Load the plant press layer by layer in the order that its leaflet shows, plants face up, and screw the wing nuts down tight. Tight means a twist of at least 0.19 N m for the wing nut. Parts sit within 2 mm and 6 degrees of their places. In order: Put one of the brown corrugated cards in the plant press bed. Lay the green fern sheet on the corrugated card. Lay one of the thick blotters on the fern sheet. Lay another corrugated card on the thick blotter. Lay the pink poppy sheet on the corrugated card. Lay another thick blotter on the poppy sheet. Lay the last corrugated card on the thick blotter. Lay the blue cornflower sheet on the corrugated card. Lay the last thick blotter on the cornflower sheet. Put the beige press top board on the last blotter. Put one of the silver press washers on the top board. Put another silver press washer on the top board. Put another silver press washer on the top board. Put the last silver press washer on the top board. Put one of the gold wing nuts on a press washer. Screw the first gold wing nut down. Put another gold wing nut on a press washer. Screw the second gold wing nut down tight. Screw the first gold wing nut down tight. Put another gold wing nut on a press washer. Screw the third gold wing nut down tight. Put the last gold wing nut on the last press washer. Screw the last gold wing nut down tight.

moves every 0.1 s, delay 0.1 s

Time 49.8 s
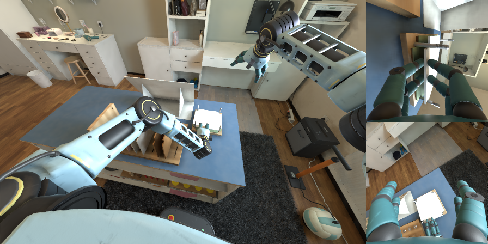C551 R571569384514579560576530443112t519434631i519566631m481566631r481434631e583539277 L529649361516542589508409541008t519511631i519487632m481487632r481511630e468571311 E517550

Lt500505500i500497499m500497499r500504500
Lt500501500i500500499r500501500
Lm500501500
Lr500500501
L499501497
L498501494
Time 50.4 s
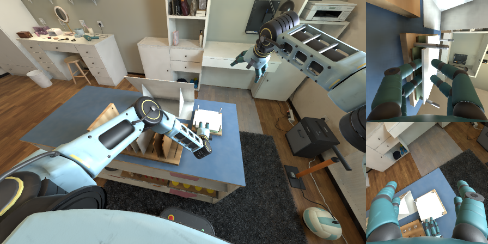C551 R571569384514579560576530443112t519434631i519566631m481566631r481434631e583539277 L529649361516542589508409541015t519515631i519484631m481485631r481515631e468571311 E517550

L497500489e501493501
L496498484
L493489477498502504500t500503500i500497500m500497500r500503500
L488477471494504510500
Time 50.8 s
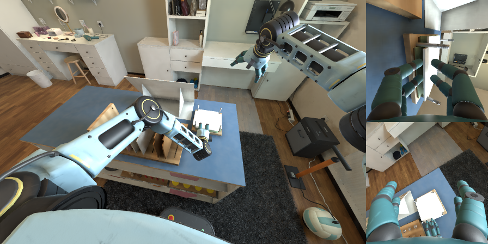C551 R571569384514579560576530443112t519434631i519566631m481566631r481434631e583539277 L528649358517542589508409541015t519515631i519484631m481485631r481515631e468569311 E517550

L481461467490508518500i500498500
L475448465486513525500e473426511
L470440467483518530500
L467437469481521533500
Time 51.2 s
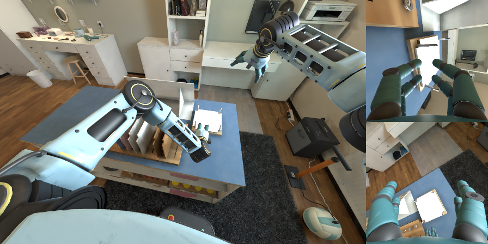C551 R571569384514579560576530443112t519434631i519566631m481566631r481434631e583539277 L522636348516555582529418549020t519518631i519482631m481482631r481518631e460549315 E517550

L465438474479523533500e448423491
L464441479479526531500e439437486
L463447485478528529500e436451483
L463455491478530526500e435471483
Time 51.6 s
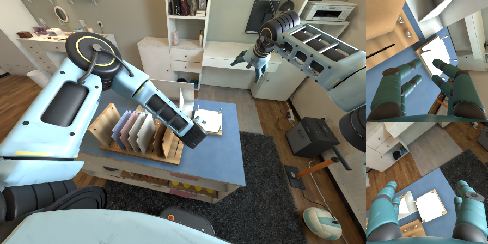C551 R571569384514579560576530443112t519434631i519566631m481566631r481434631e583539277 L511617340511576564567447551020t519518631i519482631m481482631r481518631e442528312 E517550

L463466497477531524500e440486485
L463476501476533522500
L463486505476534519500
L462493508476535517500
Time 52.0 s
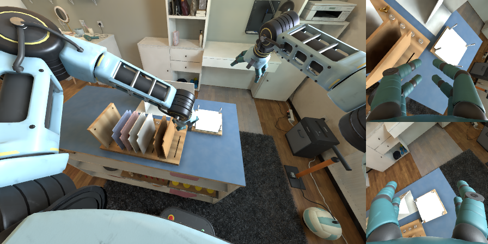C551 R571568384514579560576530443112t519434631i519566631m481566631r481434631e583539277 L497606338506593536594483529020t519518631i519482631m481482631r481518631e425525308 E517550

L463498509476535514500
L464500509476535511500
L469501508479530508500
L476501506484523505500
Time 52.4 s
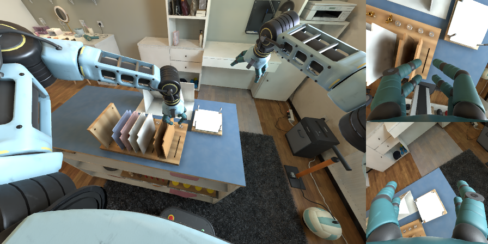C551 R571569384514579560576530443112t519434631i519566631m481566631r481434631e583539277 L486606341502600509600499493020t519518631i519482631m481482631r481518631e417530307 E517550

L485501503490515503500
L492501501495508502500
hold
hold
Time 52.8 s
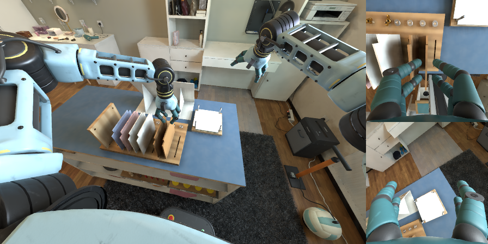C551 R571568384514579560576530443112t519434631i519566631m481566631r481434631e583539277 L481606342500600500598500480020t519518631i519482631m481482631r481518631e416532307 E517550

hold
hold
L501500499500500500500
hold
hold
L500501498
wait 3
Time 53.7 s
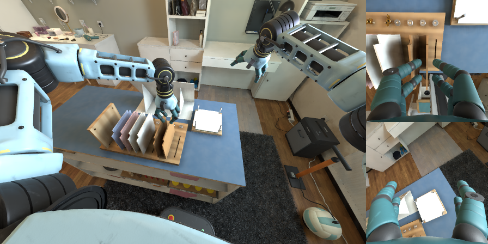C551 R571569384514579560576530443112t519434631i519566631m481566631r481434631e583539277 L481606342499600500598501480020t519518631i519482631m481482631r481518631e416532307 E517550

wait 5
L501503499
L501507499
L501514499
L501520499t500496500i500504500m500506500r500494500
L501524499
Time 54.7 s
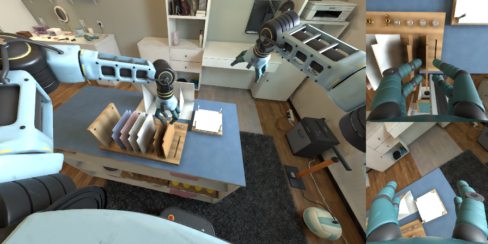C551 R571568384514579560576530443112t519434631i519566631m481566631r481434631e583539277 L482609342499600500598501480019t519517631i519483631m481483631r481517631e417533308 E517550

L500524499t500495500i500504500r500494500
L500520499t500495500i500504500m500506500r500494500
L500515499t500495500i500504500m500506500r500494500
Lt500495500i500504500m500506500r500494500
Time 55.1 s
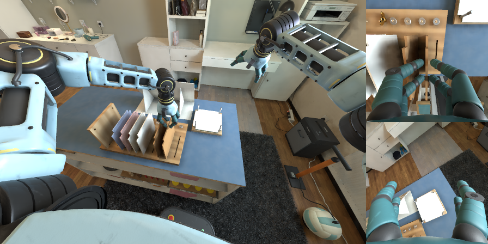C551 R571569384514579560576530443112t519434631i519566631m481566631r481434631e583539277 L482615342499600500598501480009t519512631i519487631m481489631r481510631e418536309 E517550

Lt500495500i500504500m500503499r500497499
L500502499t500495500i500504500m500500499r500499499
Lt500499500i500501500m500503499r500497499
Lt500489494i500518491m500522490r500479490
Lt500478486i500534477m500537475r500465476
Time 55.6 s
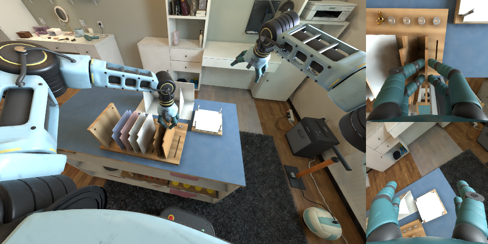C551 R571568384514579560576530443112t519434631i519566631m481566631r481434631e583539277 L482617342499600500598501480000t519507631i519491631m481491631r481507631e418536310 E517550

L500499499t500471478i500542464m500544461r500457462
L500494499t500472480i500541465m500543462
L501485499r500458463
L502473499501499499500
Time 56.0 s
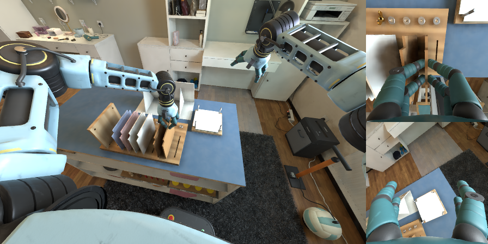C551 R571569384514579560576530443112t519434631i519566631m481566631r481434631e583539277 L482615342499600500598501480000t519506630i519492630m481492631r481506631e418535309 E517550

L509464500505494498500
L518460501509488497500
L529459502515480495500
L539460503519473493500
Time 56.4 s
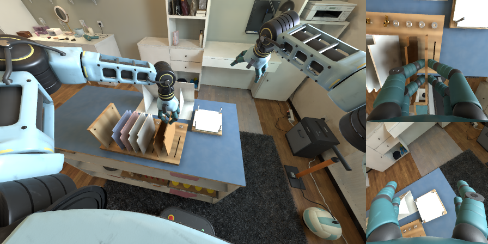C551 R571568384514579560576530443112t519434631i519566631m481566631r481434631e583539277 L486603343502600508600499491000t519506630i519492630m481492631r481506631e418530307 E517550

L545462504522469490500
L549463505523467487500
L548467504523467484500e531471494
L545472503523468481500
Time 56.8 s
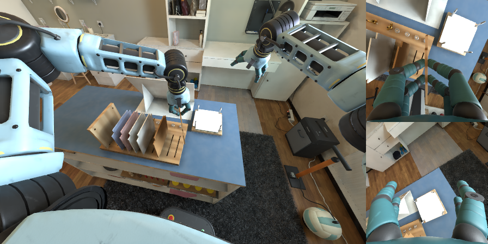C551 R571569384514579560576530443112t519434631i519566631m481566631r481434631e583539277 L499592345505595530597488520000t519506630i519492630m481492631r481506631e426522306 E517550

L540482502523469478500
L535493500523470476500
L530503499522472474500
L526511498521474473500
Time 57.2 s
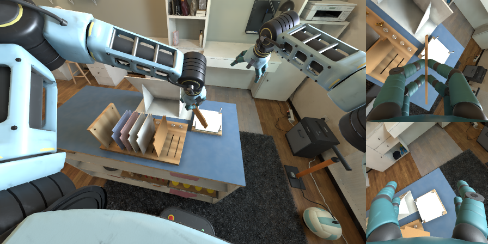C551 R571568384514579560576530443112t519434631i519566631m481566631r481434631e583539277 L512586347511582557580459545000t519506630i519492630m481492631r481506631e436516305 E517550

L524520501520476472500
L522528506519478471500
L522538513518481471500
L522549521516484473500
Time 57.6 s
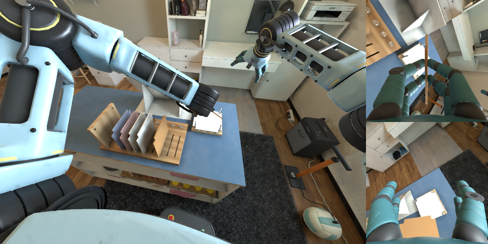C551 R571568384514579560576530443112t519434631i519566631m481566631r481434631e583539277 L520591349514563576549428550000t519506630i519492630m481492631r481506631e447521309 E517550

L521557527515487474500e538554518
L520562530513489476500t499474482i500541464m500543462e537559514
L516556528512492480500
L512545521509494485500
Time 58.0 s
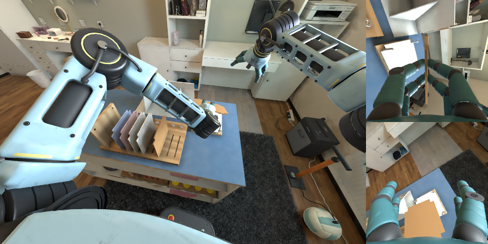C551 R571569384514579560576530443112t519434631i519566631m481566631r481434631e583539277 L528610359517543588516410541000t518506630i519492630m481492631r481506631e460539313 E517550

L506529513506497490500
L502516506
hold
hold
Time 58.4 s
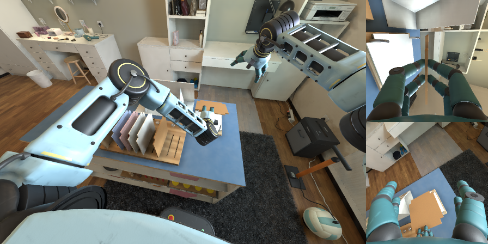C551 R571569384514579560576530443112t519434631i519566631m481566631r481434631e583539277 L530617362518537591507407537000t518506630i519492630m481492631r481506631e463547314 E517550

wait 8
L499501500
hold
hold
L497503500499500503500t500478486i500536471m500539470r500463471
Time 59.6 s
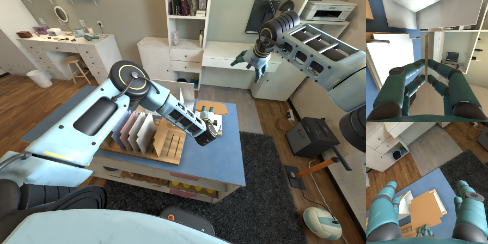C551 R571569384514579560576530443112t519434631i519566631m481566631r481434631e583539277 L530618363518537591507407536000t518506630i519492630m481492631r481506631e463547314 E517550

L497507500499501505500t500481489i500533476m500535475r500467476
L496511500498502506500t500483491i500530480m500532479r500470480
L497513499499502505500t500485492i500528482m500530481r500472482
L498513499t500486493i500526484m500528483r500474484
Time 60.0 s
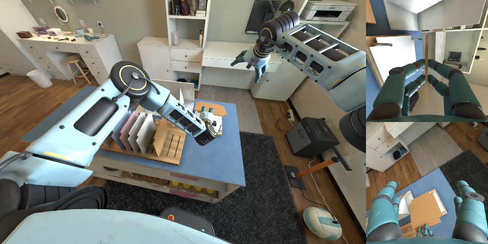C551 R571569384514579560576530443112t519434631i519566631m481566631r481434631e583539277 L529621363517540590514408538000t519507630i519492630m481492631r481506631e463548314 E517550

L499512499i500525485m500527484r500475485
L500509499t500487494i500524486m500526485r500476486
L500506499i500523486
L501504499t500488494m500525486r500477487
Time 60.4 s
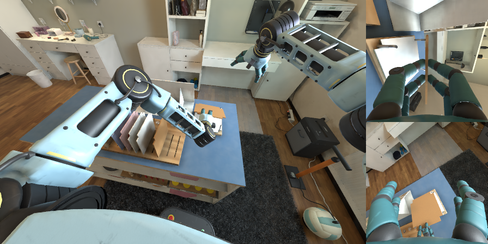C551 R571569384514579560576530443112t519434631i519566631m481566631r481434631e583539277 L529624363517540590514409538000t519507630i519492630m481492631r481507631e464550314 E517550

L503504498i500522487
L502507498
L501511498m500524486
L499514499r500478487
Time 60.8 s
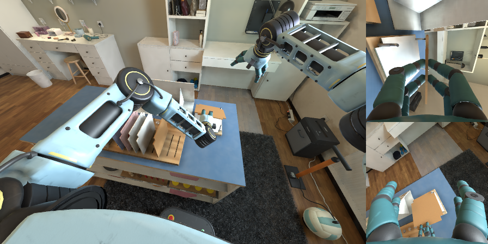C551 R571569384514579560576530443112t519434631i519566631m481566631r481434631e583539277 L530625363517540590515409538000t519507630i519492630m481492631r481507631e465552314 E517550

L498516500500501500500
L498518500e504507499
L498519500
L498520500
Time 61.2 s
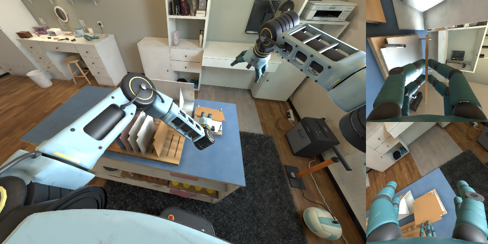C551 R571569384514579560576530443112t519434631i519566631m481566631r481434631e583539277 L529631363518540590515409538000t519507630i519492630m481492631r481507631e466555314 E517550

L498520499
L498518498499500500500
L498516497
L499512498
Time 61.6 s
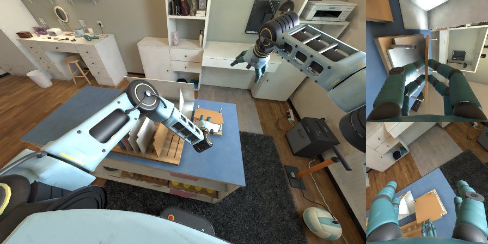C551 R571569384514579560576530443112t519434631i519566631m481566631r481434631e583539277 L529637363518541590515409538000t519507630i519492630m481492631r481507631e467559313 E517550

L499509498500499501500
L501506498500498501500
L503505498499497500500
L503508498498497497500
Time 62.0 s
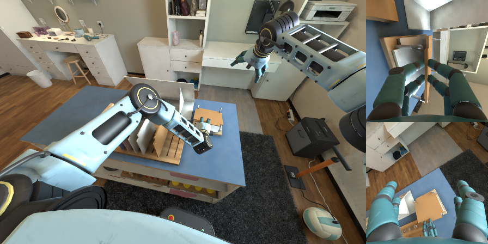C551 R571569384514579560576530443112t519434631i519566631m481566631r481434631e583539277 L529639363516541590514409539000t519507630i519491630m481492631r481507631e468562313 E517550

L501512498498497494500
L499517498498498494500t500489495
L497521497
L497521497
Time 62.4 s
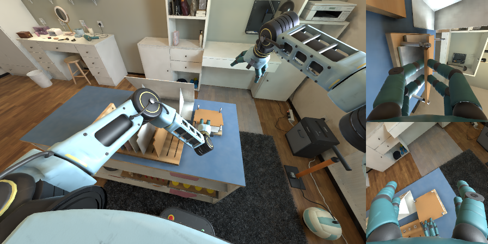C551 R571569384514579560576530443112t519434631i519566631m481566631r481434631e583539277 L529644362517542589508409541000t519506630i519491631m481491631r481507631e468566312 E517550

L498517498499500500500
L499511499
Lr499479489
hold
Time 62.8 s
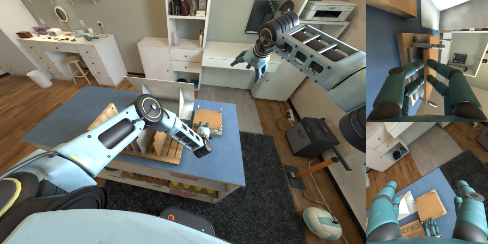C551 R571569384514579560576530443112t519434631i519566631m481566631r481434631e583539277 L529648362517542589508409541000t519506630i519491631m481491632r481506631e468569311 E517550

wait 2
L499501499500500500500t500495498i500512494m500513494r500489495
Lt500501500i500501500m500500499r500499500
Lt500502500i500498500m500498500r500502500
Lt500504500i500497500m500497500r500504500
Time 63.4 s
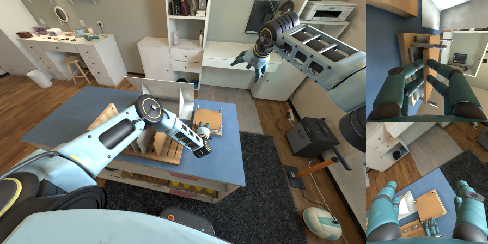C551 R571569384514579560576530443112t519434631i519566631m481566631r481434631e583539277 L529648362517542589508409541002t519507630i519489632m481489632r481507631e468569311 E517550

Lt500507500i500495499m500495499r500508500
Lt500507501i500495499r500509500
Li500497500m500497499r500506500
Li500498500r500502500
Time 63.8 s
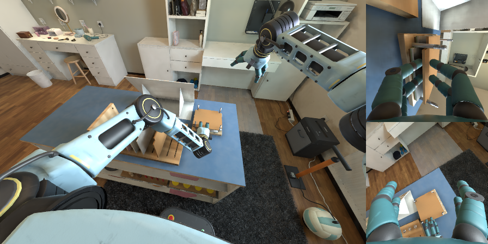C551 R571569384514579560576530443112t519434631i519566631m481566631r481434631e583539277 L529648362517542589508409541014t519514630i519485631m481485631r481515631e468569311 E517550

Lm500499500
hold
L500501498
L499501495i500498501
L497500489i500497501e501493501
L495497483
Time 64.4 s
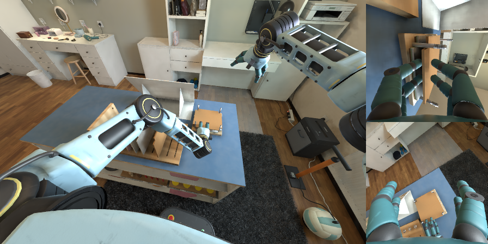C551 R571569384514579560576530443112t519434631i519566631m481566631r481434631e583539277 L528648360517542589508409541016t519515631i519483631m481484631r481515631e468569311 E517550

L489489478498502503500t500503500i500494500m500497500r500503500
L480477474496504508500i500498500m500498500
L467464475493506514500i500501500
L456453477490509519500i500502500e460428512
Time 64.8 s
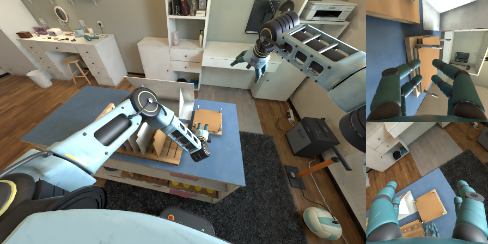C551 R571569384514579560576530443112t519434631i519566631m481566631r481434631e583539277 L522640352517548586518413545021t519518631i519481631m481482631r481518631e464560314 E517550

L448446480487512523500e449421506
L444442482486514525500e430428500
L443441482485515525500e411445493
L443441482485517524500e398464484
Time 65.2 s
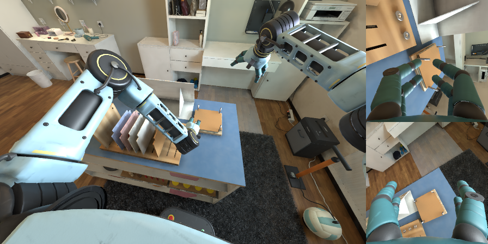C551 R571569384514579560576530443112t519434631i519566631m481566631r481434631e583539277 L506625347515563577544426552020t519518631i519482631m481482631r481518631e444538315 E517550

L441444485484519524500e393482474
L439448488483522524500e394498464
L435457494482524524500e400515457
L430468500481527523500e414522452
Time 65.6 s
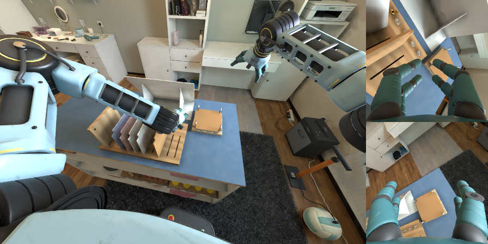C551 R571569384514579560576530443112t519434631i519566631m481566631r481434631e583539277 L487608342511579560572452550020t519518631i519482631m481482631r481518631e411535306 E517550

L426480506479530522500
L424491511478532521500e448524457
L424498515477534519500e464523466
L423503518476535517500
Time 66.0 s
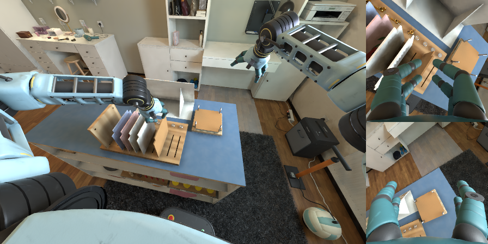C551 R571569384514579560576530443112t519434631i519566631m481566631r481434631e583539277 L463603345507593537594481529020t519518631i519482631m481482631r481518631e391543291 E517550

L424506519476536515500
L426507519476535512500
L435506516479531509500
L450504512484524506500
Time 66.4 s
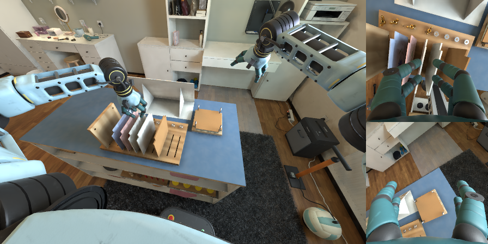C551 R571568384514579560576530443112t519434631i519566631m481566631r481434631e583539277 L437605351502600506599498490020t519518631i519482631m481482631r481518631e388547287 E517550

L468503507490516504500
L483501504
hold
L498500500499501501500
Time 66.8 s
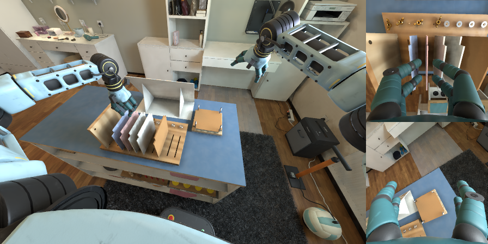C551 R572568384514579560576530443112t519434631i519566631m481566631r481434631e583539277 L431606352500600500598500480020t519518631i519482631m481482631r481518631e388547288 E517550

hold
hold
hold
hold
hold
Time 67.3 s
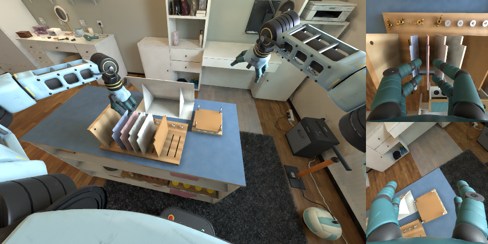C551 R571568384514579560576530443112t519434631i519566631m481566631r481434631e583539277 L431606352500600499598500480020t519518631i519482631m481482631r481518631e389547289 E517550

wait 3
L502501498
hold
hold
L501500498
hold
hold
L500503499
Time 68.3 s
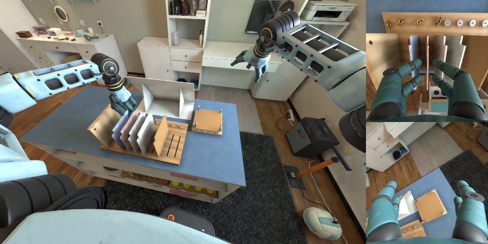C551 R571568384514579560576530443112t519434631i519566631m481566631r481434631e583539277 L431606352500600499598500480020t519518631i519482631m481482631r481518631e389547289 E517550

L500506499
L500513498
L500519498501500500500t500496500i500505500m500505500r500496500
L500523498
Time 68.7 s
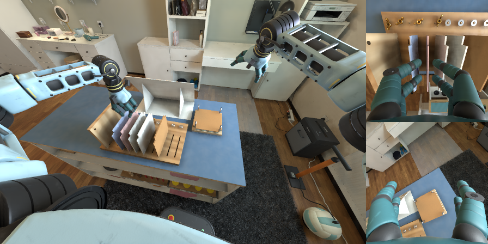C551 R571568384514579560576530443112t519434631i519566631m481566631r481434631e583539277 L431609352500600499598500480019t519517631i519483631m481483631r481518631e389547289 E517550

L500524498t500496500i500505500m500505500r500496500
L500520498t500496500i500505500m500505500r500496500
L500515498t500496500i500505500m500505500r500496500
Lt500496500i500505500m500505500r500496500
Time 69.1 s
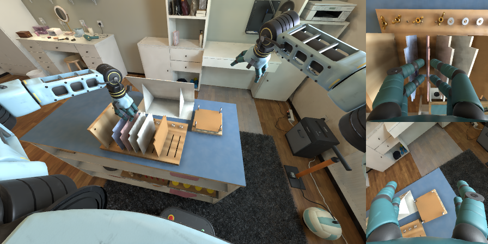C551 R571568384514579560576530443112t519434631i519566631m481566631r481434631e583539277 L431616352500600500598500480006t519511631i519490631m481490631r481512631e389549289 E517550

Lt500496500i500505500m500505500r500496500
Lt500496500i500505500m500505500r500496500
Lt500499500r500496500
Lt500495498i500509496m500508496r500493497
Lt500483491i500526484m500525484r500475486
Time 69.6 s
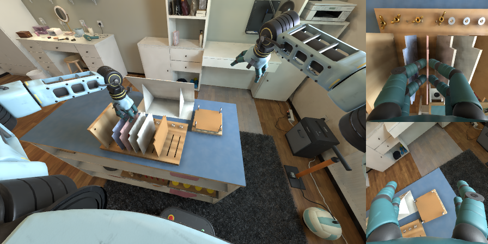C551 R571568384514579560576530443112t519434631i519566631m481566631r481434631e583539277 L431616352500600500598500480000t519509631i519494631m481494631r481509631e389549289 E517550

L501498499t500473482i500538468m500538469r500462470
L501492499t500471479i500541463m500540464r500459465
L501481499t500472480
L501467499
L503452502501499500500
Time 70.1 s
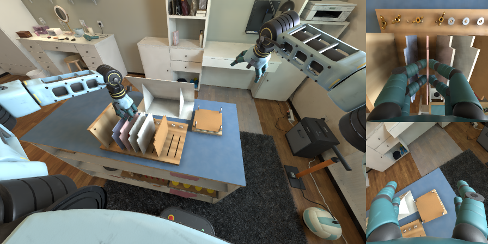C551 R571568384514579560576530443112t519434631i519566631m481566631r481434631e583539277 L431612352500600500598500480000t519507630i519495631m481495630r481507630e388548288 E517550

L506438505
L508428509501498500500
L510421511501498500500
L511418512502497500500
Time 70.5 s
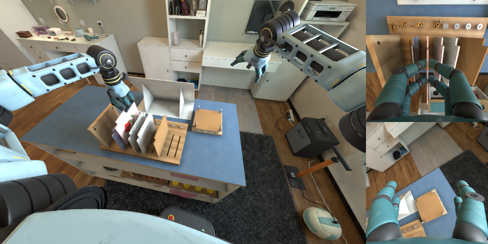C551 R572568384514579560576530443112t519434631i519566631m481566631r481434631e583539277 L432594354500600501598500481000t519507630i519495631m481495630r481507630e390544290 E517550

L513416513502497500500e525465517
L518422512504494500500e527464515
L527432510507491499500
L541450506511484496500
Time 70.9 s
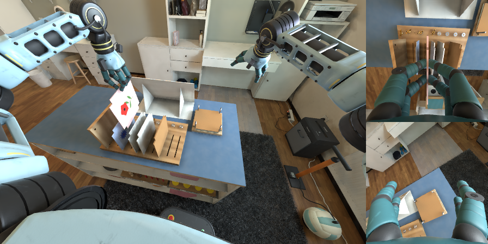C551 R571569384514579560576530443112t519434631i519566631m481566631r481434631e583539277 L437565359501600505599500487000t519507630i519495631m481495630r481507630e397534294 E517550

L556469502516477494500
L570485499521471490500
L579497497524467487500
L584503496525466483500e517486507
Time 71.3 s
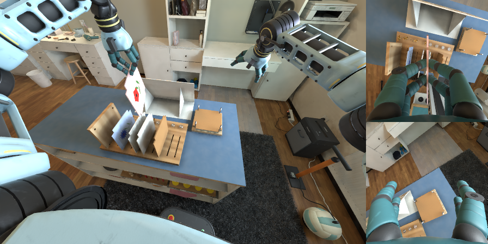C551 R571568384514579560576530443112t519434631i519566631m481566631r481434631e583539277 L457557361504596526599492515000t519507630i519495631m481495630r481507630e402529296 E517550

L587507495525466480500
L587508495524467476500
L588508495524468474500
L588508495523470471500
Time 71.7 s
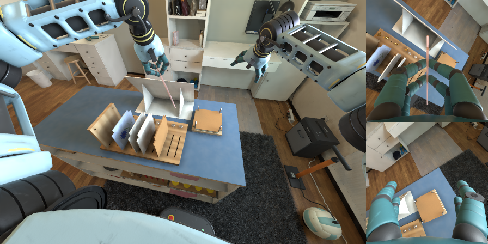C551 R571569384514579560576530443112t519434631i519566631m481566631r481434631e583539277 L484559361509584554582463544000t519507630i519495631m481495630r481507630e410524300 E517550

L588509495523472469500e556485518
L586511496523475467500t500473481
L583514496522478467500
L574523496520482469500
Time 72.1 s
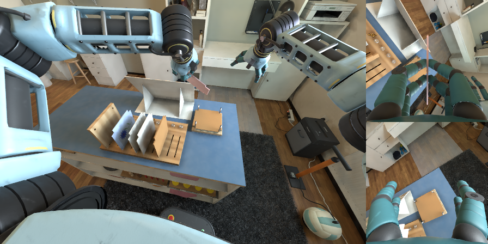C551 R571569384514579560576530443112t519434631i519566631m481566631r481434631e583539277 L512561362513563576549429551000t519507630i519495631m481495630r481507630e429520306 E517550

L560536496516486472500
L542553498512490478500e547526515
L525569499509494484500e536533515
L512580501507496489500e528539514
